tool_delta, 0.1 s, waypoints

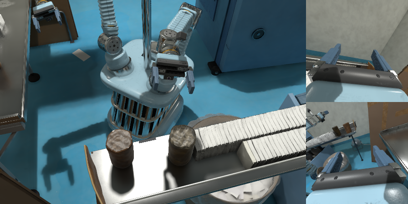R -482 763 1048, 36 16 -92, -93 16 -33, 94. L 61 581 512, 4 -11 -99, -98 -17 -2, 94. Camera 1728, 0 79 62, 100 0 0

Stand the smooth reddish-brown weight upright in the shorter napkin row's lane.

R499500499500500500500 L411562524511470501500
